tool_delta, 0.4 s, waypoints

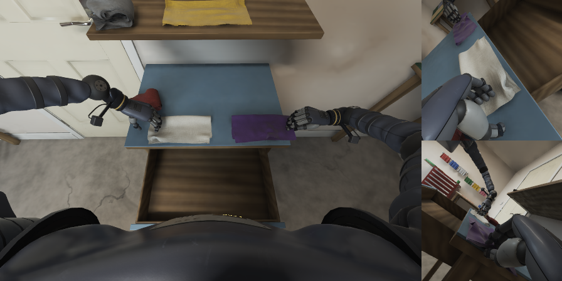R 328 567 359, -71 70 -1, -70 -71 -1, 0, tips 15 42 125, 21 59 125, 4 55 127, -13 52 122, -28 51 109. L -255 558 355, -9 100 1, -100 -9 -1, 51, tips 15 -14 125, 21 -80 125, 4 -80 125, -12 -80 122, -27 -82 109. Base. Head 0 62. Camera 1376, 0 88 47, 100 0 0

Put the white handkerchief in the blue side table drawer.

R500499501500500500500t501516494i500493498m501493497r500499499l500500500 L502569510509501500499t500500500i500501500m500501500r500500500l500500500 B500500500
